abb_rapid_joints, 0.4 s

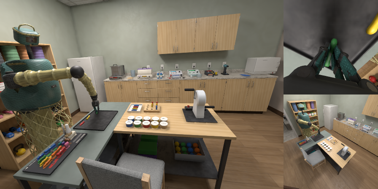R joints 97 -13 47 101 88 45 7, 478 247 14, 0 0 -100, -96 -26 0, 16. Torso joints 763. Base. Camera 1313 -1060 712, -16 93 -33, 99 15 -6
MoveAbsJ [96.7,-12.7,47.0,101.2,88.1,45.2,6.7], vmax, fine, tool0;
g_MoveTo 15.7;
Set_torso [763.5];
Set_base [0.0,0.0,0.0];

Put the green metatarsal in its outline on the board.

MoveAbsJ [97.4,-12.4,47.5,101.8,88.5,45.5,6.7], vmax, fine, tool0;
g_MoveTo 0.5;
